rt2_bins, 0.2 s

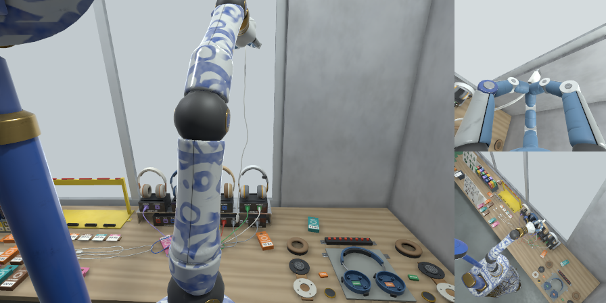R 599 -112 863, 97 -15 -21, -3 -88 48, 0, tips 0 -10 133, 5 2 131, -7 5 133. Base. Camera -290 -103 784, 94 8 -33, 7 -100 -4

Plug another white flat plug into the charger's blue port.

0 128 128 128 128 128 128 255 128 128 128 128 128 128 128 128 128 121 149 128
